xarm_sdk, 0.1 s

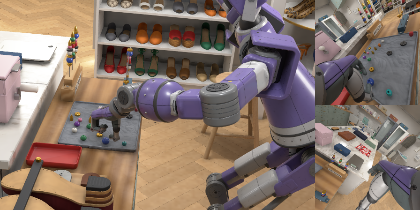R 517 -324 421, 0 0 -100, 100 0 0, 96, tips 15 -12 123, 21 106 124, 4 106 125, -13 107 122. L 526 243 30, 2 -2 -100, -82 57 -3, 17, tips 17 -24 107, 17 -69 108, 7 -44 74, -10 -40 66. Base. Camera 343 1640 879, 2 -89 -46, -99 -7 9
right.set_servo_cartesian([516.7, -323.7, 420.6, 179.9, 0.0, 90.0])
right.set_gripper_position(850)
right.move_thumb(14.9, -12.0, 123.1)
right.move_index(21.1, 105.6, 124.2)
right.move_middle(3.9, 106.3, 125.3)
right.move_ring(-12.5, 106.7, 121.6)
left.set_servo_cartesian([526.4, 242.6, 29.9, -178.5, -0.3, -125.0])
left.set_gripper_position(150)
left.move_thumb(16.9, -24.5, 106.7)
left.move_index(17.3, -69.2, 108.3)
left.move_middle(6.5, -43.6, 74.4)
left.move_ring(-9.9, -40.4, 66.4)
base.move(0.0, 0.0, 0.0)

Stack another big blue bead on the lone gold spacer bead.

right.set_servo_cartesian([516.7, -323.6, 420.6, 179.9, 0.0, 90.0])
left.set_servo_cartesian([527.5, 242.8, 27.2, -178.5, -0.2, -124.9])
left.set_gripper_position(148)
left.move_index(17.2, -69.2, 108.3)
left.move_middle(6.6, -43.6, 74.5)
left.move_ring(-9.9, -40.7, 66.0)
base.move(0.0, 0.2, 0.0)
